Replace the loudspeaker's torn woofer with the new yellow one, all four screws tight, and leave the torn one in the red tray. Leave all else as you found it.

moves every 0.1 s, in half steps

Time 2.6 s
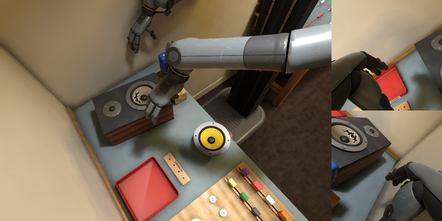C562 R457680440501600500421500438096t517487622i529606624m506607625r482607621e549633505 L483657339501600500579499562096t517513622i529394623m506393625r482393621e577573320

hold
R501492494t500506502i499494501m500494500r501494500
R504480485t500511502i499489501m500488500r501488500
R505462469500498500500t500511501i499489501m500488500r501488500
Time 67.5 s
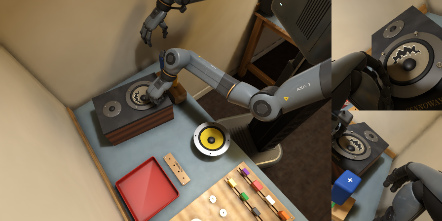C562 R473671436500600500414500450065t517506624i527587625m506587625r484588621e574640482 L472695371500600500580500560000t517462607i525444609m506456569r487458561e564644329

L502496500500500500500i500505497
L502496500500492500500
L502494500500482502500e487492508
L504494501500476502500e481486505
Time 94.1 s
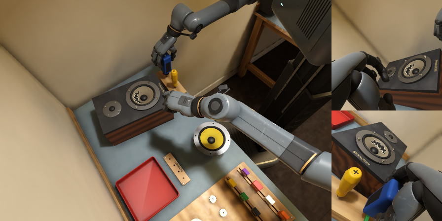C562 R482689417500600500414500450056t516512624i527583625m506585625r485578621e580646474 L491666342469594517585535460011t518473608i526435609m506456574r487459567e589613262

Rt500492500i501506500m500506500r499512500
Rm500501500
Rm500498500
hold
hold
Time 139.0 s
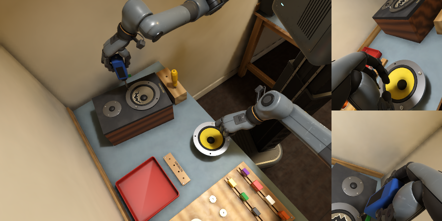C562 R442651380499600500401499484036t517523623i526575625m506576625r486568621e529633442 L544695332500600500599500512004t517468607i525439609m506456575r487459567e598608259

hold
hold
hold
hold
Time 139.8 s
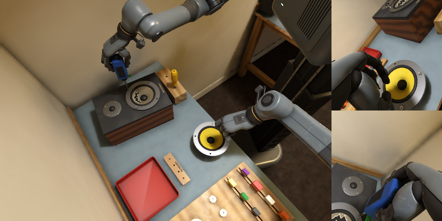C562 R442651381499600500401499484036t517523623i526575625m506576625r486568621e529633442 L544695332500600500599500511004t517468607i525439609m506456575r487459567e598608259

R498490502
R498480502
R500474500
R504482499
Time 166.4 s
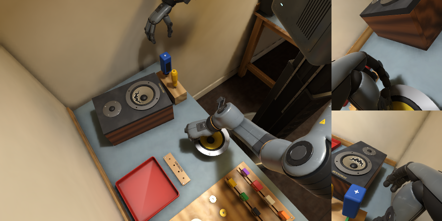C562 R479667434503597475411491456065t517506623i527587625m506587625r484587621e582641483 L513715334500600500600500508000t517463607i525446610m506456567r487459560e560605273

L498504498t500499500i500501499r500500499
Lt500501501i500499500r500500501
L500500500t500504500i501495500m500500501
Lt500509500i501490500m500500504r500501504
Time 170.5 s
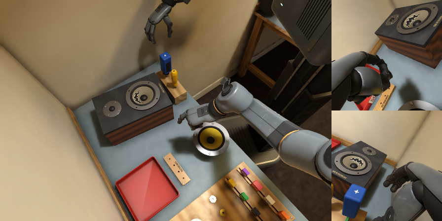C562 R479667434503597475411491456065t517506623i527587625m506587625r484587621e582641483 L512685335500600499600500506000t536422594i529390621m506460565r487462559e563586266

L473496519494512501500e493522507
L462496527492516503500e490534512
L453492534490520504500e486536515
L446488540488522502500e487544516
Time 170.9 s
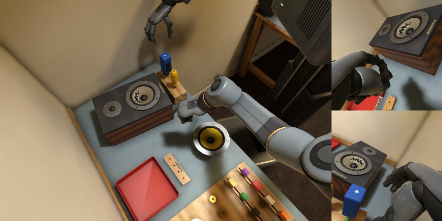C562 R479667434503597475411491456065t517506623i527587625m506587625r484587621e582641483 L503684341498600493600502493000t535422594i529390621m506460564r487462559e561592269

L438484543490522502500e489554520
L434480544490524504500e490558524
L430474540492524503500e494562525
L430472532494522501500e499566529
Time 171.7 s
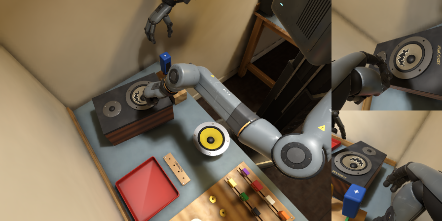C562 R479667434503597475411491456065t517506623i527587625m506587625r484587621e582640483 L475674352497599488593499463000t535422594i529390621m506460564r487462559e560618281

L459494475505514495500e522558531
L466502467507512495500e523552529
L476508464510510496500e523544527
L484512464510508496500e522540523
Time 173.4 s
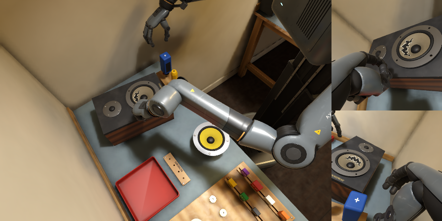C562 R476667427506598481406499465049t517516623i527581625m506582625r485579621e575642479 L466682341502600494588496452000t535422594i529390621m506460564r487462559e567636293

R473500440518524489500t500504500m500496500 L499534508489500498500
R472500442518526489500t501514498i499489499m500493499 L499524506492500499500
R471504440518526489500t500500501i500499500m500499500 L501516504
R473518440519526491500t499497501m500499500 L502506502498500500500
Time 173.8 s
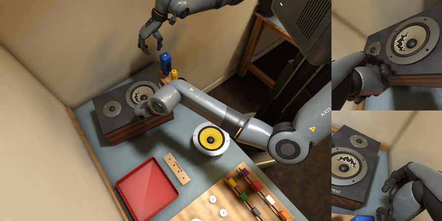C562 R470667416512599491402510482032t518525623i526572624m506575624r485576621e560644469 L466687343502599489588492452000t535422594i529390621m506460564r487462559e566637296

R474534444517524491500t499491501
R477552447516522489500
R478564457515520491500
R485560472510514496500
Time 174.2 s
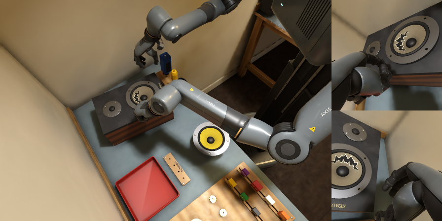C562 R464678404520598502402520504041t517518623i526576625m506576624r485576621e549645456 L467688343502599488588492453000t535422594i529390621m506460564r487462559e566637296

R493550485504508497500 L500500500
R499534496
R500520500
R502510502
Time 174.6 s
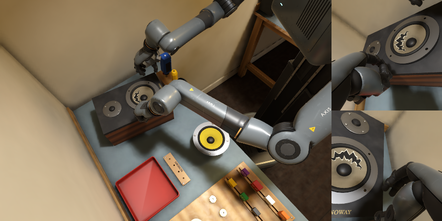C562 R463686402521598503403521508041t517518623i526576625m506576624r485576621e549645453 L467688343502599488588492453000t535422594i529390621m506460564r487462559e566637296

hold
R500500500
hold
R500500500
R500504498 L503504504496500501500
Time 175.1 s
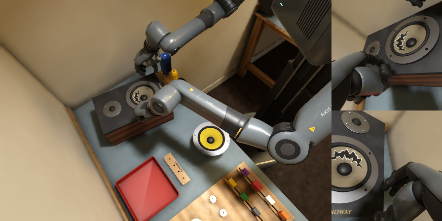C562 R464687402521598503402521507041t517518623i526576625m506576624r485576621e549646453 L466688343502599488588492453000t535422594i529390621m506460564r487462559e566637296

R502510498 L503508508492500499500
R502514498 L504512510490500500500
R502516498 L502512510492500501500
R500518498 L501514508494500501500
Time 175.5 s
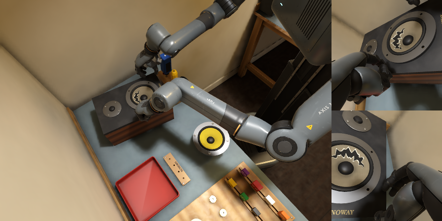C562 R464690401521598503402521507041t517518623i526576625m506576624r485576621e549646452 L467690344502598482588490453000t535422594i529390621m506460564r487462559e565637298

R500518498 L501516504498500500500
R500516498 L500516502
R500516498 L500516502
L500510500
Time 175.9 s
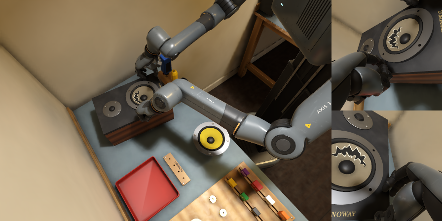C562 R463692401520598503402520508041t517518623i526574624m506576624r485576621e550646452 L467693345501598481588490453000t535422594i529390621m506460564r487462559e565638299

R504512499
hold
Ri500502501
R502512498 L500506502
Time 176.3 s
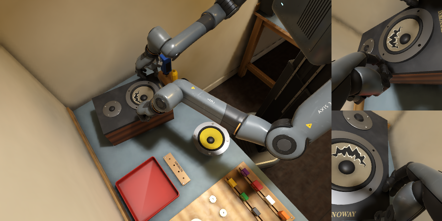C562 R463692401520598503402519508041t517518623i526574624m506576624r485576621e550646452 L467693345501598482588491453000t535422594i529390621m506460564r487462559e566638299

R502510489i500503501 L500508510
R504508477 L499508518
R503508469 L500508524
R501506469i500504500 L503510528502500498500i500500499
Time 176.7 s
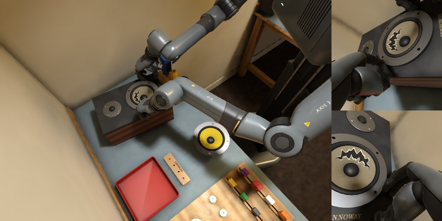C562 R463692398520598504402520509040t517518623i526573625m506576624r485576621e549646450 L467693347500598481589491455000t535422594i529393622m506460564r487462559e565639301

R503506469 L505516530512502498500i500498499
R503506469493496497500i501506501 L507520529524506498500
R503504471489494498500 L511526527534508496500i501492497
R503506471487492498500i501506501 L511528527540510497500i501491497
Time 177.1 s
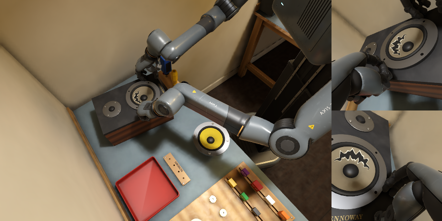C562 R464692398520598502403520511041t517518623i526574625m506576624r485576621e549647449 L467695348498600500590502457000t535422594i529398623m506460564r487462559e569641300

R501506471487492498500i501506501 L511530529540510497500i501490497
R504506473487492498500 L512528533540510497500i501488496
R504506473486492498500i501507501 L512530534540512497500i501487496
R503506471486492498500 L512530534540514497500i501487495
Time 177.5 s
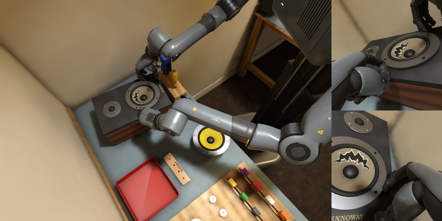C562 R463692398520598497403520510041t517518623i526575625m506576624r485576621e551647450 L467698348495595529591517461000t535422594i529395622m506460564r487462559e574643297

R503506471487490498500 L510530537538514498500i502486495
R503508471487490498500e501500504 L509530539538512498500
R501508471486490498500 L509528541538512498500
R503508471486490498500 L507528541536514498500i501489496
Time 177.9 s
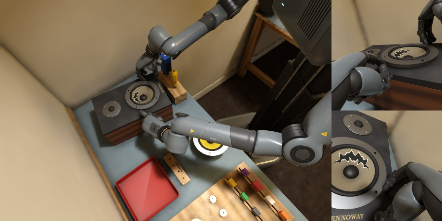C562 R463692398519598492402520509041t517518623i526576625m506575624r485576621e552647452 L469702349493582556590529469000t535422594i530386619m506460564r487462559e576643296

R503508471486490498500 L505526542536514500500i501492496
R501508482489492498500 L502520522535510500500
R503502495 L502506514527508502500
R505494503m500502501 L498494513516506501500i500499500
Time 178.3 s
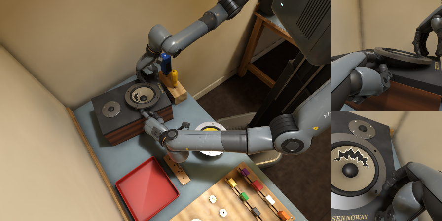C562 R464692396519597487402520505043t517518623i526578625m506575624r485576621e553648453 L469705353494567574589537474000t535422594i531381616m506460564r487462559e572645304

R502486514504496497500i500503500 L498482511t500501501i500501501
R505478517506496501500t500502500i500497499m500498500r500498500 L498472511i500502501
R515478506504490511500t500504500m500499500 L499472508498504498500i500503501
R528484487502482522500t501512498i499491499m500496499r500498500 L499474504495502497500i500503501
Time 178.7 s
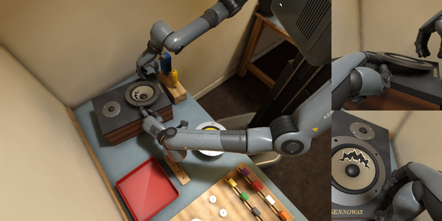C562 R466688398515599491401515500039t517520623i526577625m506575625r485574621e554648455 L469701354496567574590535473000t535423594i530387619m506460564r487462559e572645303

R534488474501480528500t500501500i500498500m500498500 L501478504495502497500i500502501
R535490470499478533500t500502500i500498500 L500480502495502495500i500502501
R533490470499478533500t499495501 L500482502495502495500
R534492472499478531500i500499500 L499482504495502495500
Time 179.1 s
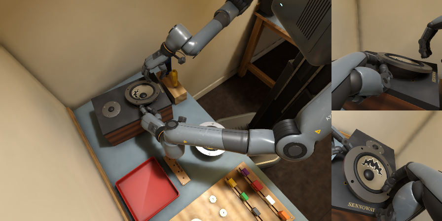C562 R472686391492599492402491484035t517522623i526574625m506573625r485574621e564650461 L469698355500570572591529471000t535423594i529392621m506460564r487462559e573643300

R534492472499478531500 L501482504495500495500
R534492472499480531500 L501482506497500494500i500497499
R532492472499480529500t500499500 L501484504497502496500
R529496477498482525500 L501486504497502496500i500496498
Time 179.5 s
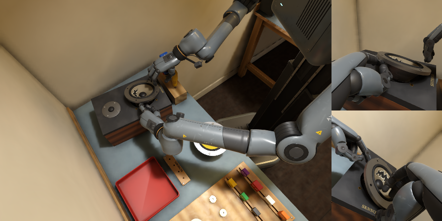C562 R478684385471595489410469470036t516521623i526573625m506573625r485574621e573651464 L469695355504571570592524470000t535423594i529392622m506460564r487462559e572642298

R516498487498490514500e516498509 L500490502
Li501496498
L500498500498500502500
Li501496498
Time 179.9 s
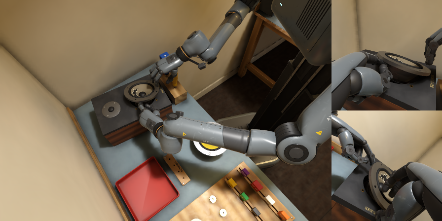C562 R479684384468594488412466468036t516520623i526573625m506573625r485574621e575650465 L468694355505572569593523470000t535423594i529391621m506460564r487462559e572641297

L502498502
hold
Li500497499
R502498502
Li500498500
Li500498500
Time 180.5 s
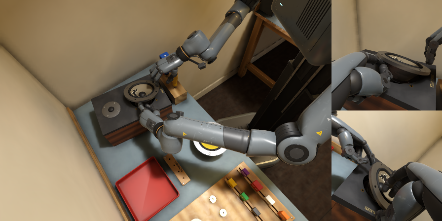C562 R479684384468594488412466468036t516520623i526573625m506573625r485574621e575650465 L469694355504572569593523470000t535423594i530389620m506460564r487462559e572641297

hold
hold
Li500497498
R502500500501504504500 Li500496498
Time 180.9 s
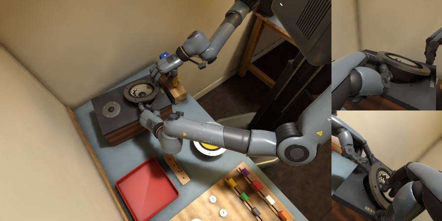C562 R479684384468594488412466468036t516520623i526573625m506573625r485574621e575650465 L469694355504572569593523470000t535423594i530389621m506460564r487462559e572641297

R503502493500510512500 Li500497498
R504504485499516518500 Li500498499
R505506481498522525500
R505506479499524529500
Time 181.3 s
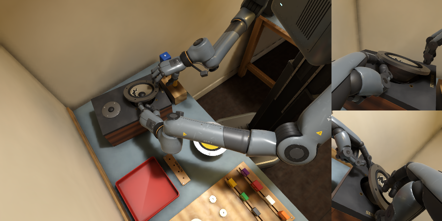C562 R479684382455589492414455478036t516520623i526573625m506573625r485574621e582654457 L469694355504572569593523470000t535423594i530389620m506460564r487462559e572641297

R506508477499526529500e526514449 Li500499500
R504508477499524529500e503508461
R502508477499524529500e480504475
R501506480497524529500e462502478
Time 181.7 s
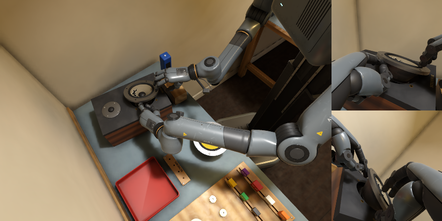C562 R479686377437577502423437494036t516520623i526573625m506573625r485574621e584656447 L469694355504572569593523470000t535423594i530390621m506460564r487462559e572641297

R501506480497526529500e451500474
R501506480499526529500e453498461 Li500498499
R501506480499524529500e462498446
R497506482498522525500
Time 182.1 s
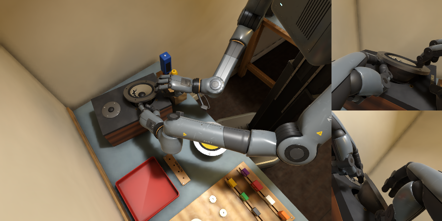C562 R478686373423562515439421509036t516520623i526573625m506573625r485574621e574656439 L469694355504572569593523470000t535423594i529390621m506460564r487462559e572641297

R488504490499516518500
R478502500500508510500
R469500507
R465498510
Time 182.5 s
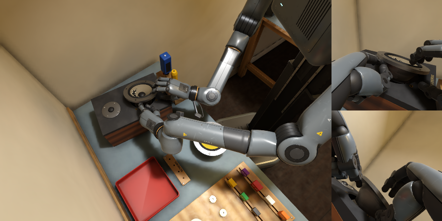C562 R473687372419554521448416514036t516520623i526573625m506573625r485574621e569655432 L469694355504572569593523470000t535423594i529390621m506460564r487462559e572641297

R469494509500500500500 L500500502i500498498
R475486508500500502500 L500502502
R481478507501500504500 L502504500
R485470507501500506500 L502506498i500498499
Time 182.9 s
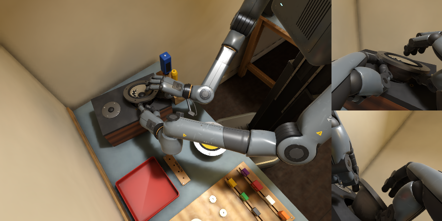C562 R468684373418553521449415513037t516520623i526573625m506573625r485574621e566654432 L469695355504572569593523470000t535423594i529391620m506460564r487462559e572641297

R487468506501500506500 L501508496
R487470504t501503500 L500508490
R487470504500500502500t501505500 L501510480
R487470504t501508500 L499510472498502500500
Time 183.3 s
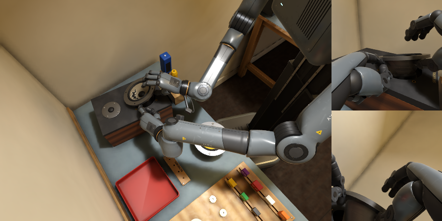C562 R465678374417551522451414513043t517514624i526573625m506573625r485574621e564654434 L469697352504572569592524470000t535423594i530390620m506460564r487462559e571641298

R489472504t500510499 L499508468494502499500i500499501e494490487
R492478501500500498500t500505499i500496500m500495500r500495500 L498500464486502498500i500500501e498484474
R496486501499500494500t500503499 L499490460475502498500i500501501e500480464
R498492500499500494500i500496500m500495500r500495500 L498480462469502497500
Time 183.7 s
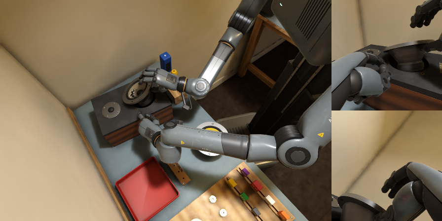C562 R463674375418553522449415513041t516512624i526570625m506569625r485570621e564654435 L468697344506579561592519466000t535423594i530389620m506460564r487462559e571638293

R500492500497500494500t500503500i500496500m500495500r500495500 L498472464465502496500
R500494500497500494500t501503500i500496500m500495500r500495500 L498468466462500494500
R502498500499500494500i500496500m500495500r500495500 L499464468462500494500
R502498500499500496500t501504500i500495500m500495500r500495500 L499458472462500492500
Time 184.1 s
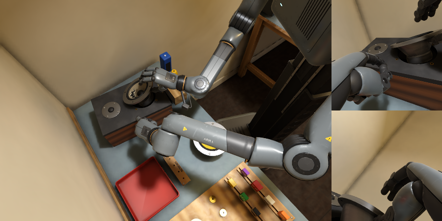C562 R463674375420556521446417514041t516508624i525567625m506564625r486565621e565655434 L468692337509591541592508462000t535423594i530390621m506460564r487462559e570632285

Rt500504500i500496500m500495500r500495500 L500450474464498492500
Ri500495500m500495500r500495500 L500444476464494492500
Ri500495500m500495500r500495500 L501440480464494492500
Rt500505500i500495500m500495500r500495500 L499440482468494493500
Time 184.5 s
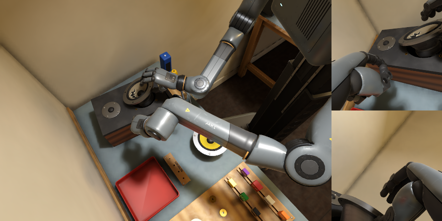C562 R463674375420557521445418514037t517506624i525561625m506558625r486559621e565655434 L467680329514598511593491466000t535423595i530390621m506460564r487462559e566625281

Ri500495500m500495500r500495500 L500450486475496494500
Ri500495500m500495500r500495500 L501466492483498497500
R502498500500500498500i500495500r500496500 L501484496491498497500
Rt500507500m500499500r500496500
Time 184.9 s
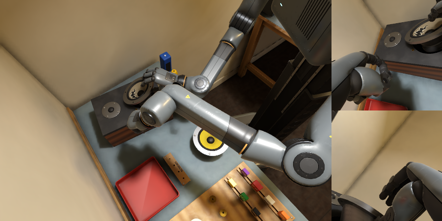C562 R463674375421557521445418514032t516505624i524555625m506552625r487553621e565655434 L467672326517599498594484470000t535423595i530390621m506460564r487462559e563621280

Rt501515499i500497498m500498498r500496500
Rt501526497i499492496m500496497
Rt503537494i499487493m500493496
Rt503535493i499488494m500493497
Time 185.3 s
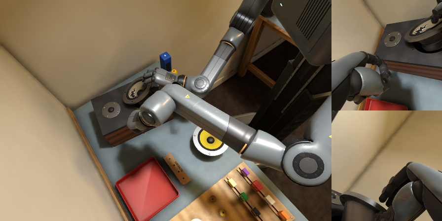C562 R463674375421557521444418514011t517520623i523546621m506548622r487549621e565655434 L467672326517599498594483470000t535423595i530390621m506460564r487462559e563621280

Rt503531491i499488496m500490497r500498500 L500500502
Ri499485495
Rt503527491i499484494 L502500502
Rt503529489
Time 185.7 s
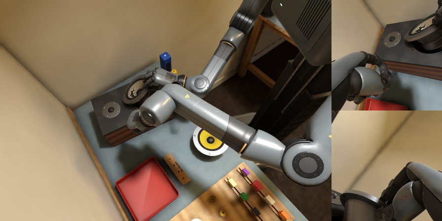C562 R463674374421557521444418515002t517525623i523543622m506544622r487548621e565655434 L467672327517599498594483470000t535423595i530390621m506460564r487462559e563621280

Rt504531489
R498496502
R494490503499500494500m500495497
R489484504498500488500e492496503
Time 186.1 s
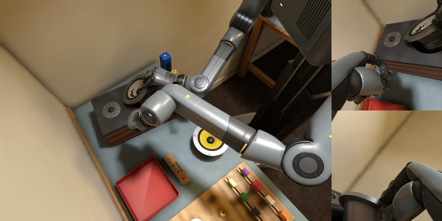C562 R463674375421558521444418515002t516524623i523542622m506544622r487547621e565655434 L467673327517599498594483470000t535423595i530390621m506460564r487462559e563621280

R483476505495502481500e485494505
R477468506494502475500e478494504
R473466507494500475500e474492504
R471466507494498477500e468490503
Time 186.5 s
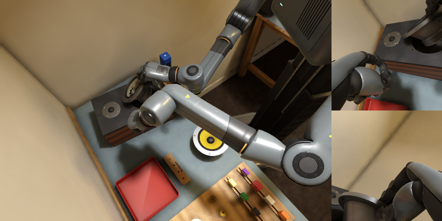C562 R458669376431570518432429518002t516524623i523542622m506544622r487547621e561653435 L468673327517599498594483470000t535423595i530390621m506460564r487462559e563621280

R473466509494500479500e464486504
R475464508497500482500e462484504
R484460503498500490500e465484508
R496452501e466484512
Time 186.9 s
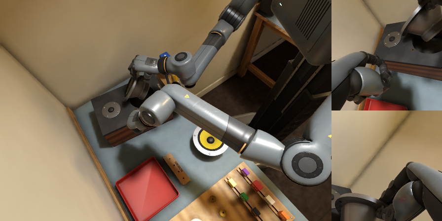C562 R452663378443581515422441520003t516525623i523543622m506544623r487547621e553650437 L467673327517599498594483470000t535423595i530390621m506460564r487462559e563621280

R504438499e468484514
R504434499e475486506
R504444499t505530490i499485492m500493496
R504460501
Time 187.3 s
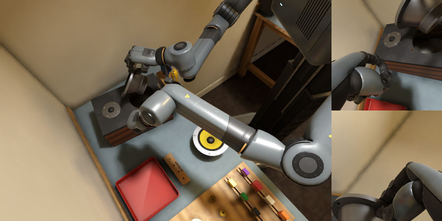C562 R452651377443581515422441520003t516525623i523543622m506545623r487548621e548647439 L467673327517599498594483470000t535423595i530390621m506460564r487462559e563621280

R504476499
hold
R504492499
hold
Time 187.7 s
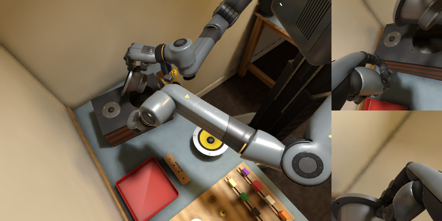C562 R452649377443581515422441520003t516525623i523544622m506545623r487548621e548647438 L467673327517599498594483470000t535423595i530390621m506460564r487462559e563621280

hold
hold
Rt506529490i499484491m500492495
hold
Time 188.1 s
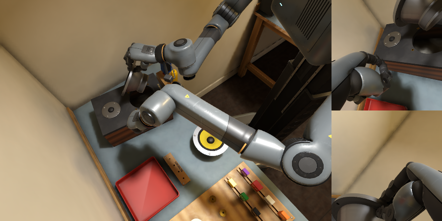C562 R452649377443581515422441520003t516525623i523544622m506545623r487548621e548647438 L467673327517599498594483470000t535423595i530390621m506460564r487462559e563621280

R504492499
hold
hold
hold
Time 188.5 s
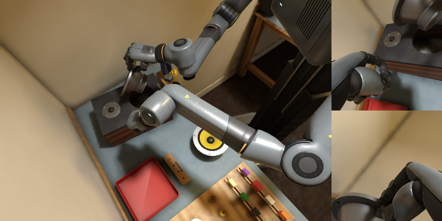C562 R452649377443581515422441520003t517525623i523544622m506544623r487548621e548647438 L467673327517599498594483470000t535423595i530390621m506460564r487462559e563621280

B500500503
B500500512
B500500526
R505494495 L504498497 B500500540
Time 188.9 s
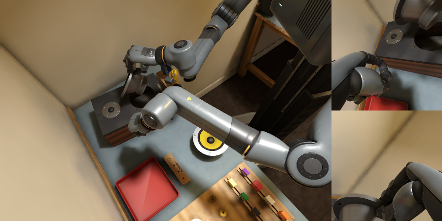C562 R452649373442581513421441518003t517525623i523544622m506544623r487548621e546647436 L469673322517599499595483473000t535423595i530390621m506460564r487462559e567621278

R507492493500500500500 L505498493 B500500551
R507492493 B500500560
R507492495 B500500567
B500500572
